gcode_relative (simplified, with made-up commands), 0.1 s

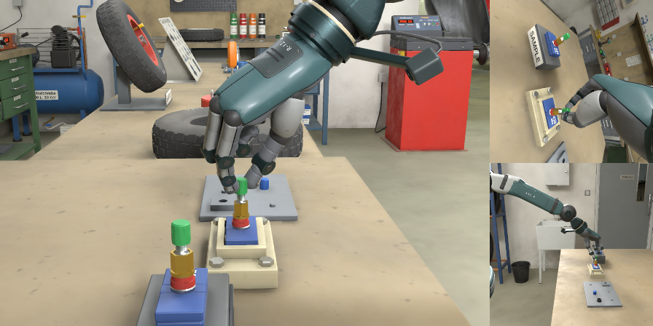R 620 -144 86, 8 -35 -93, 98 19 2, 0, tips 14 35 124, 16 56 125, 7 44 72. Camera 787 335 240, -32 -91 -26, -94 34 -1

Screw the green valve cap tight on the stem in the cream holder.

G91 G1 X-0.5 Y-1.2 Z-0.1 A7.1 B-0.5 C-9.9 S0.5
M100 (middle) 0.0 0.0 -1.0
